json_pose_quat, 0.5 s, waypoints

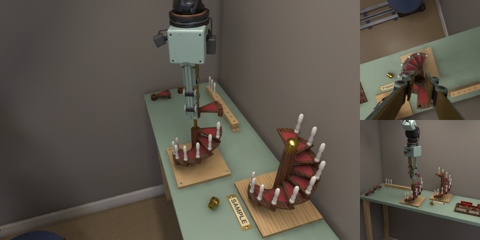R 858 -73 234, 0 -1 -100, 44 90 -1, 27. Base. Camera 696 -617 652, 17 76 -63, 96 -27 -7
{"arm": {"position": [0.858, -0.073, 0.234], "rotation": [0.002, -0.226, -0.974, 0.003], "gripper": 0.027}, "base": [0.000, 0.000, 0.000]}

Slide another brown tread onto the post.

{"arm": {"position": [0.858, -0.073, 0.207], "rotation": [0.001, -0.228, -0.974, 0.001], "gripper": 0.000}}
